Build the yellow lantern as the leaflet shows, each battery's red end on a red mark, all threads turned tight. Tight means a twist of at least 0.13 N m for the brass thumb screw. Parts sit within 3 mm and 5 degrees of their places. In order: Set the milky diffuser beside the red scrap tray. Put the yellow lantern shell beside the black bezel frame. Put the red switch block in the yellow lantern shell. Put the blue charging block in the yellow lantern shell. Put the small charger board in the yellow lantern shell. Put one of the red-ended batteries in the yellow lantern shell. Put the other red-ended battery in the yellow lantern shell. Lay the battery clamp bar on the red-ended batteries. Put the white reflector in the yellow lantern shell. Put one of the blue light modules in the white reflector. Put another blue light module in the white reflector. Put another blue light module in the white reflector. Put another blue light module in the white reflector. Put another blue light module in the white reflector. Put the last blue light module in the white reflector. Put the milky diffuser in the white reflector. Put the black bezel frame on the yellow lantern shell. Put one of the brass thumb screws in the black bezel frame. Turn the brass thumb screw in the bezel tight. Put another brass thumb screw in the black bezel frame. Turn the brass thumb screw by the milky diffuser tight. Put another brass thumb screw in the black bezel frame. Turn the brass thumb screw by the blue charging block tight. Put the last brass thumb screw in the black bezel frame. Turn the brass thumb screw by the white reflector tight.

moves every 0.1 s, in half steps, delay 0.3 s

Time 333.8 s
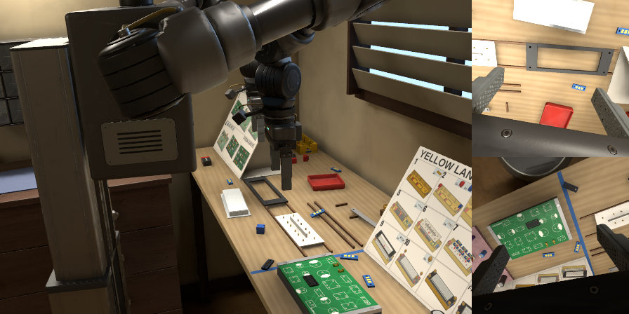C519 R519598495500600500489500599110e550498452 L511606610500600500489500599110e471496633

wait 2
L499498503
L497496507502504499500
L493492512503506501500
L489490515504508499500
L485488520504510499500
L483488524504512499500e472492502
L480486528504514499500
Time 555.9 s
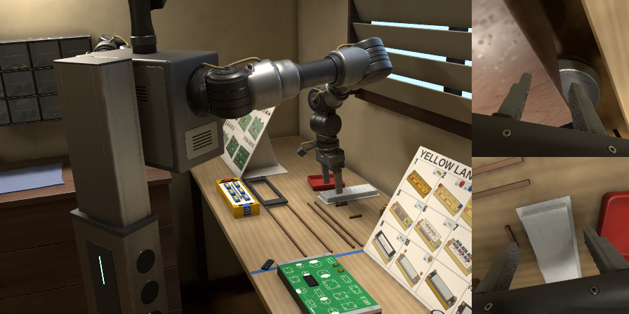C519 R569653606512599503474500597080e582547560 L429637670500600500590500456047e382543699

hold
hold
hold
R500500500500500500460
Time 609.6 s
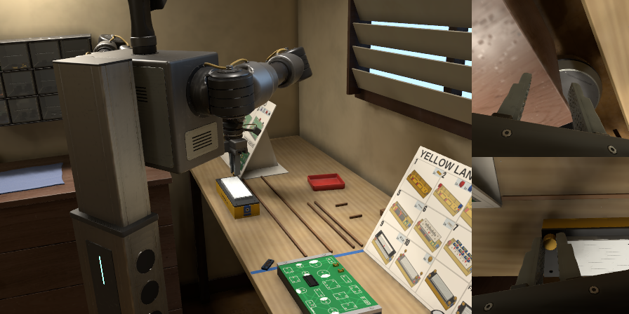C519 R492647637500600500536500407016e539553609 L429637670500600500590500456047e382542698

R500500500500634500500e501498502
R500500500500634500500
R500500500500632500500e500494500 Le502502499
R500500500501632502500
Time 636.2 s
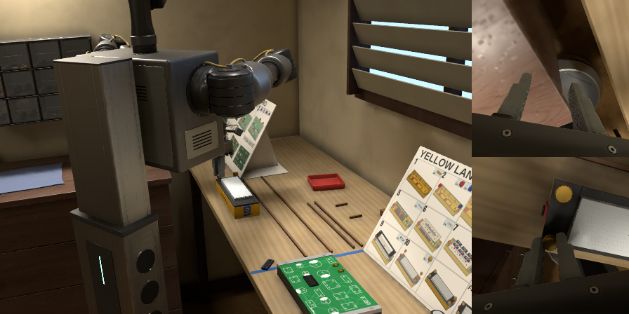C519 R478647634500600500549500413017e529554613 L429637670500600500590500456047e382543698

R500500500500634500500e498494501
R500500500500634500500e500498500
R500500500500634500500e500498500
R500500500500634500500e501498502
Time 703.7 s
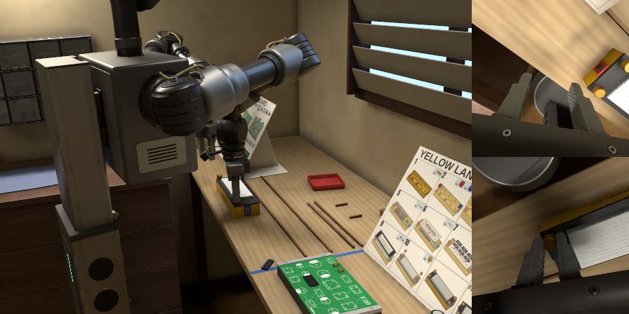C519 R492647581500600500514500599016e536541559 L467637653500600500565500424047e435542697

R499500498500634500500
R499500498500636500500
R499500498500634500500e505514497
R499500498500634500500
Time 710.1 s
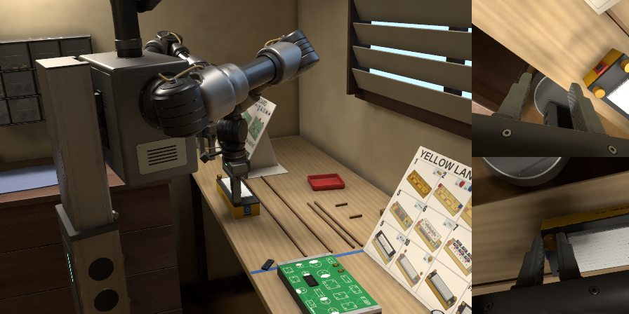C519 R492647581500600500481500598016e535539559 L467637653500600500565500424047e435543697

R500500500500634500500
R500500500500634500500
R500500500500632500500
R500500500500634500500e505512497
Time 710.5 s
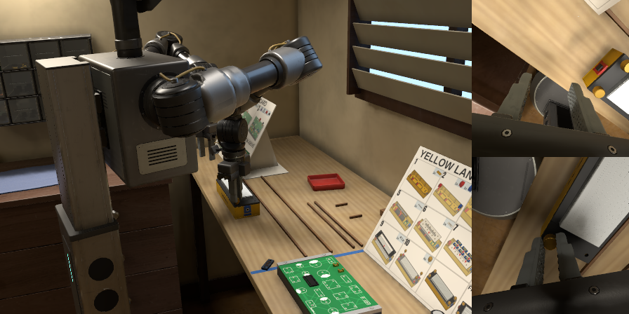C519 R492647581500600500562500578016e537542558 L467637653500600500565500424047e435543697

R500500500500634500500
R500500500500634500500
R500500500500634500500
R500500500500634500500e507512495
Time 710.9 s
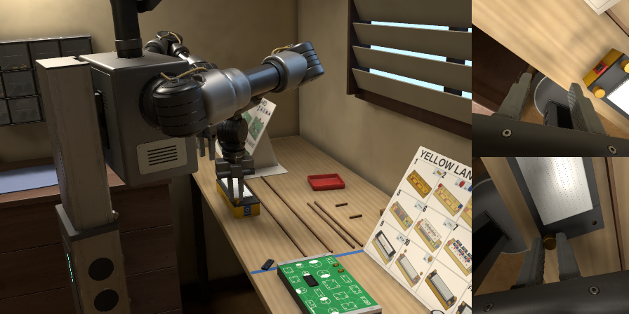C519 R492647581500600500600500493016e538546557 L467636653500600500565500424047e435543697

R500500500500634500500
R500500500500634500500
R500500500500634500500
R500500500500632500500e507512495
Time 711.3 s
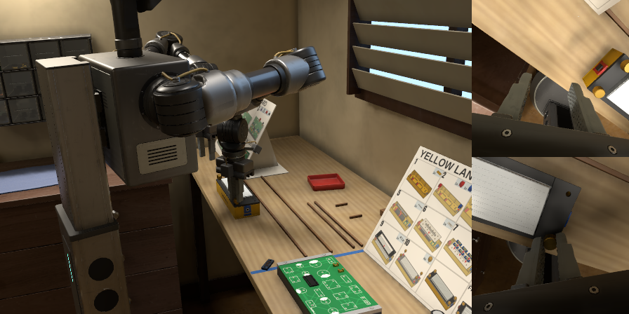C519 R492647581500600500560500420016e539548556 L467636653500600500565500424047e435542697

R500500500500634500500
R500500500500634500500
R500500500500636500500e507514495
R500500500500634500500e498490501
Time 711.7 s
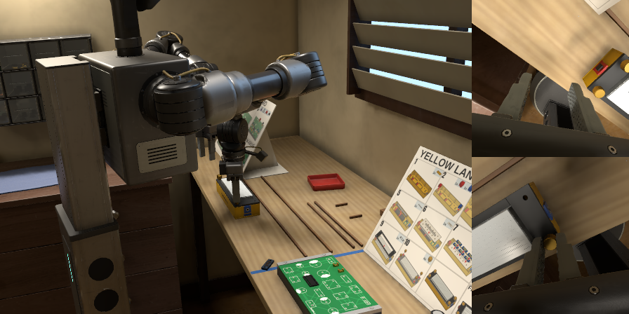C519 R492647581500600500478500402016e540551556 L467636653500600500565500424047e435542697

R500500500500634500500e498480504
R500500500500634500500
R500500500500630500500
R500500500500592500500
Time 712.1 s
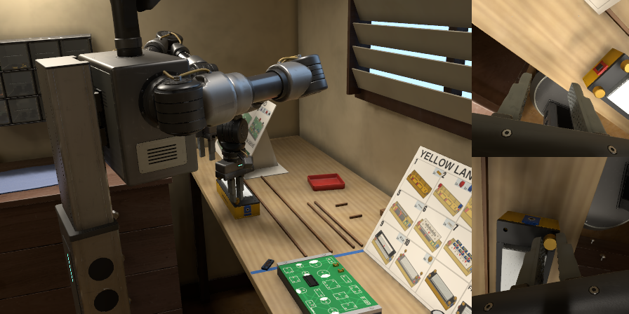C519 R492647581500600500417500444016e540552555 L467637653500600500565500424047e435543697

hold
hold
hold
R500500500500500500510
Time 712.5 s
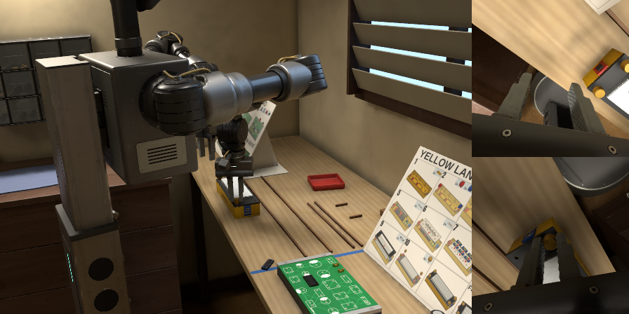C519 R492647581500600500401500513016e540553555 L467637653500600500565500424047e435542697

R500500500500500500508
hold
hold
R500500500500496500500
R500498500500458500500
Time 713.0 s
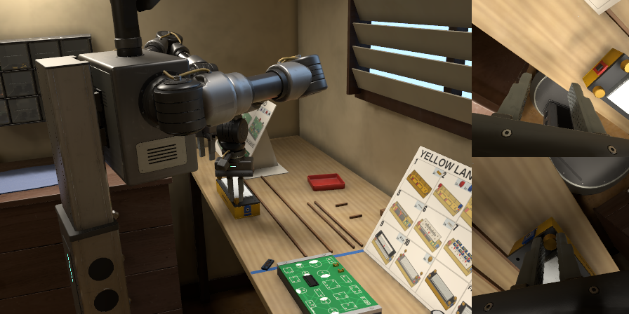C519 R492647581500600500401500513024e540553555 L467637653500600500565500424047e435542697

R500498500500414500500e499484503
R500500500500382500500
R500500500500376500500
R499500498500374500500
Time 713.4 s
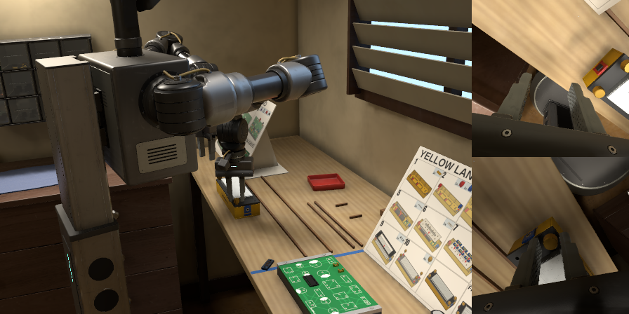C519 R492647581500600500400500498024e540552555 L467637653500600500565500424047e435542697

R499498498501372502500e497480502
R499500498500370500500
R500500500500372500500
R500500500500374500500
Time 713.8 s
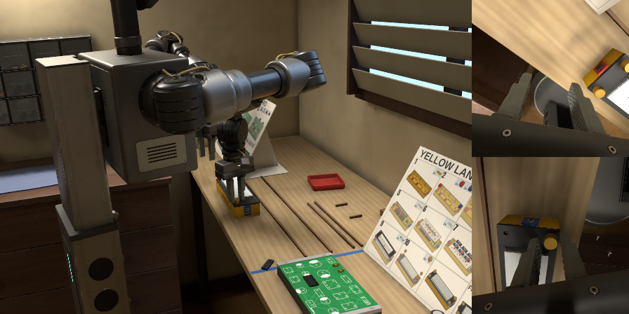C519 R492647581500600500424500435024e540550556 L467637653500600500565500424047e435542697

R500500500500374500500
R500500500502372499500e492484506
R500498500502372499500
R500498500500372500500
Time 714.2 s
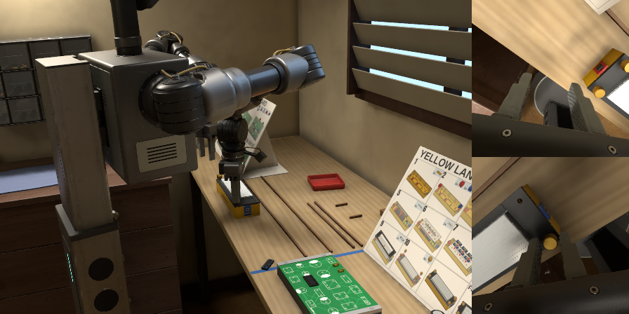C519 R492647581500600500507500400024e539546557 L467637653500600500565500424047e435542697

R500498500500372500500e497480502
R500500500500372500500
R500500500500374500500
R499500498500372500500
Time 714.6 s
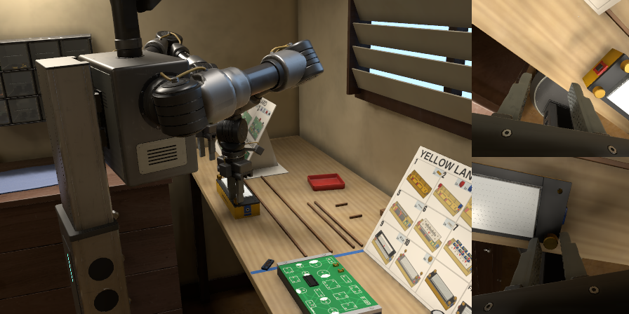C519 R492647581500600500578500437024e537543558 L467636653500600500565500424047e435542697

R500500500500370500500
R502500499500372500500e492482506
R500500500500374500500e498494501
R500498500500372500500e503504498
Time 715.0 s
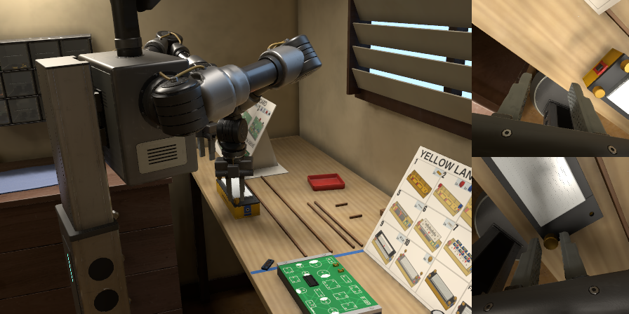C519 R492647581500600500600500504024e536541559 L467637653500600500565500424047e435542697

R499500498500372500500
R502500499500372500500
R500500500500378500476
R500498500500412500500
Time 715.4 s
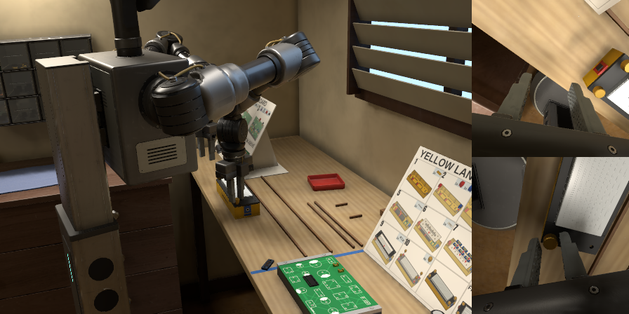C519 R492647581500600500565500576024e536540559 L467637653500600500565500424047e435543697

hold
R500500500
R500500500500504500500
R500500500500542500500
